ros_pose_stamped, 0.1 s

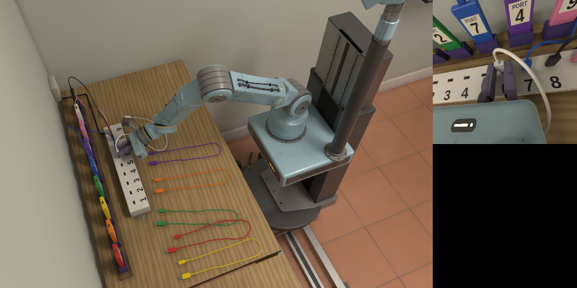R 715 -85 70, 94 0 -35, 0 -100 0, 15. Base. Camera 727 872 1303, -23 -55 -80, -93 38 0
pose: {position: {x: 0.7148, y: -0.0848, z: 0.0696}, orientation: {x: -0.823, y: 0.003, z: -0.568, w: 0.000}}
gripper: {position: 0.0146}
base: {forward: 0.0000, left: 0.0000, turn_left: 0.000}

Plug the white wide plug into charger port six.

pose: {position: {x: 0.7148, y: -0.0848, z: 0.0656}, orientation: {x: -0.823, y: 0.003, z: -0.568, w: 0.001}}
gripper: {position: 0.0000}
base: {forward: 0.0000, left: 0.0001, turn_left: 0.000}
